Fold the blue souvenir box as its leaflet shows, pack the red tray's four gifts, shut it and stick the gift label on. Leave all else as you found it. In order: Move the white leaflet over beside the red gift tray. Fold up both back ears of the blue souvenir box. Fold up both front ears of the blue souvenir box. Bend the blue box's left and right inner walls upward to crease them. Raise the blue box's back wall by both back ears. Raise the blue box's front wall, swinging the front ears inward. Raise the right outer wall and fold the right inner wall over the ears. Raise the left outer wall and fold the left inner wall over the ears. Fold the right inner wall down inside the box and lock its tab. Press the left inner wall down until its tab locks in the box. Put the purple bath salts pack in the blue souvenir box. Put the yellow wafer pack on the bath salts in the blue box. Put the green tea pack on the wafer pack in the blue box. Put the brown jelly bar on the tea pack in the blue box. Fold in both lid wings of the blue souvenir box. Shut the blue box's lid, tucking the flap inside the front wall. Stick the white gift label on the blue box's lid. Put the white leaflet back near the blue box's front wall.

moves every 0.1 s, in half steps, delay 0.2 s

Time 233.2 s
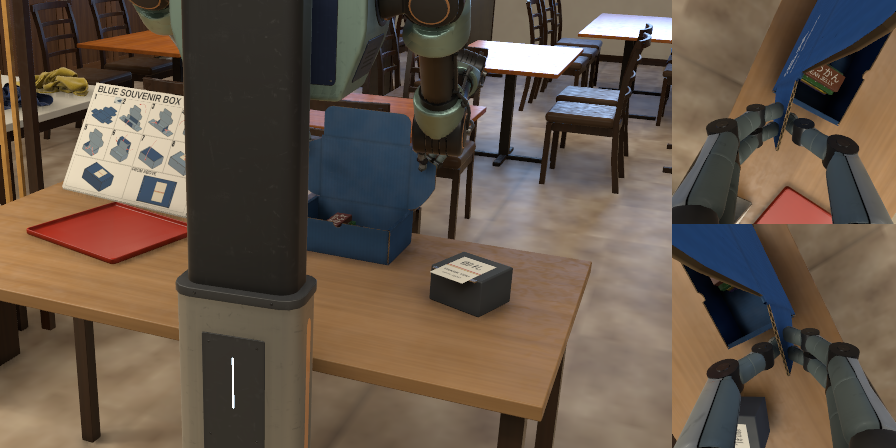C519 R552628724470595507577520560000t500493645i512506646m488509647e548588644 L484627752526595485513481403000t500506645i512492646m488489647e444578685

R481498494485532510500 L509500482481468503500
R483498498488534511500 L510500484483468502500
R483500498488534511500 L510502484482466500500
R483500498489534513500 L510502484482466500500
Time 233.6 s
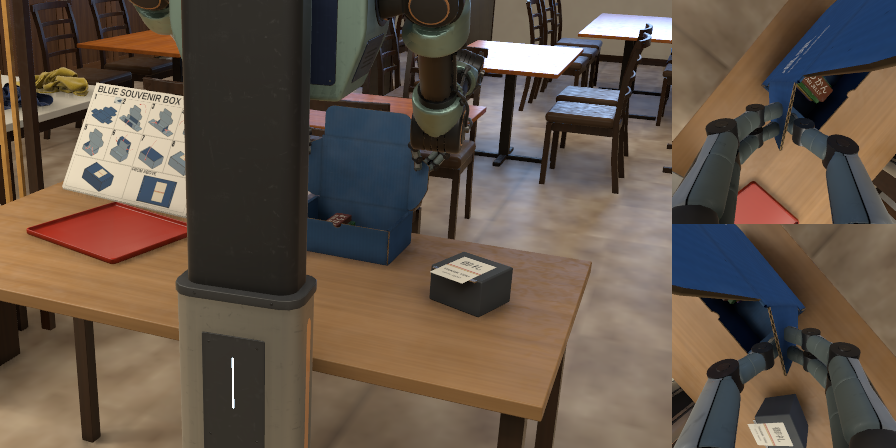C519 R549627723467594504587529539000t500493645i512507646m488509647e548587644 L485627749527594480535471411000t500506645i512491646m488490647e445577685

R483500498489532513500 L510502484482468500500
R481502499489532513500 L511504483484468499500
R480502497490534512500 L511504483486468498500
R480502497494534510500 L511504483487466498500
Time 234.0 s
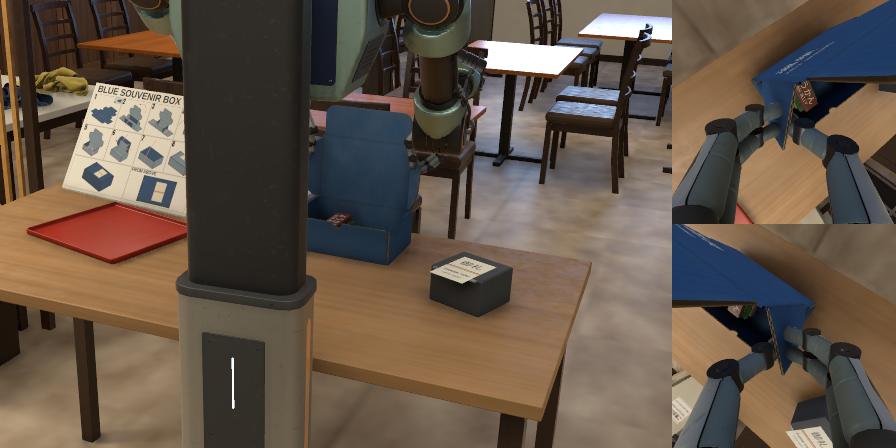C519 R547627722460592505591539513000t500492645i512507646m488509647e549588643 L487627747532592476557462427000t500506646i512491646m488490647e444578685

R478504498496534509500 L513506482490464494500
R477504499498536510500 L514508479492464493500
R476506497500536509500 L516508478492466493500
R475510491507528505500 L511512474500474491500
